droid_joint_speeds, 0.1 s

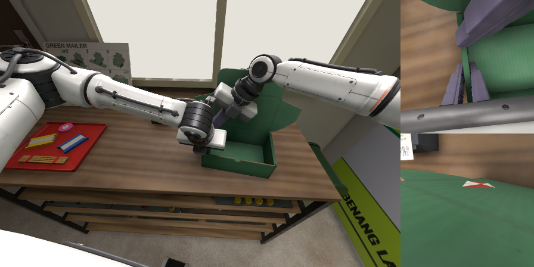R joints 94 13 -96 72 111 -62 52, 532 77 92, 2 48 -88, 4 -88 -48, 0. L joints 96 28 -106 114 62 -76 94, 488 83 34, 45 1 -89, 3 -100 1, 13. Torso joints 269. Base. Camera 147 19 461, 69 17 -71, 24 -97 0

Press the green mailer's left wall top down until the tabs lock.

[0.18, -0.04, 0.14, -0.03, 0.06, -0.20, 0.09, 1.00, 0.01, 0.00, 0.00, 0.04, -0.01, -0.02, 0.03, 0.90, 0.001, 0.000, 0.000, 0.00]
